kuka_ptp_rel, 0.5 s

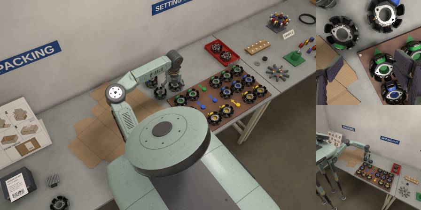R joints -2 109 88 92 71 92 -67, 600 -382 97, 0 0 -100, -40 -92 0, 93. Torso joints 566. Base. Camera -119 190 1225, 48 -31 -82, -55 -83 0

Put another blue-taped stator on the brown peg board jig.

PTP_REL {A1 1.11, A2 0.12, A3 7.19, A4 -20.01, A5 -0.84, A6 -0.01, A7 -26.07}
